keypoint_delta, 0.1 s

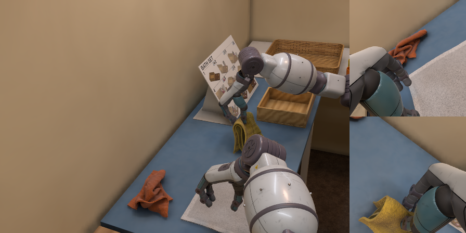R 189 784 1269, 30 94 -14, -86 33 38, 4, tips 19 40 154, 32 64 154, 6 66 154. L 77 789 833, -2 100 0, 89 2 -46, 52, tips 21 -22 153, 30 -94 155, 6 -95 154. Camera 1693, -4 50 86, 100 8 0

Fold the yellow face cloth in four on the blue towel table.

R481512508499501501507499497t506527491i497486494m501491496 L500500500504500498496500502t500500500i500500500m500501500
